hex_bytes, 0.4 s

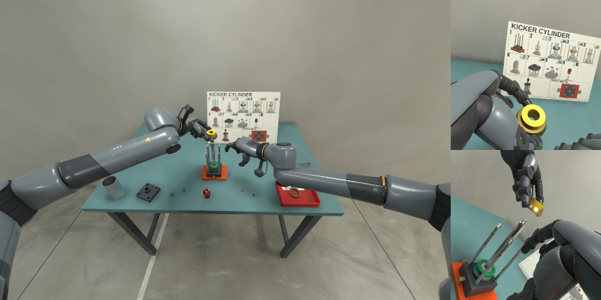R 40 468 482, -34 88 34, -61 -48 63, 43, tips 16 6 124, 27 87 125, 6 44 75, -13 40 67. L -64 393 523, 71 70 6, 20 -12 -97, 25, tips 17 -18 124, 26 -75 125, 6 -45 63, -14 -43 56. Base. Head 0 42. Camera 635, 0 67 74, 100 0 0

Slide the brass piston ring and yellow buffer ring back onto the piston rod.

8008008008008008008DC8008008008008008008008008008008008007727D78A1808801807E47800800800800800800800800800800800800800800800800800
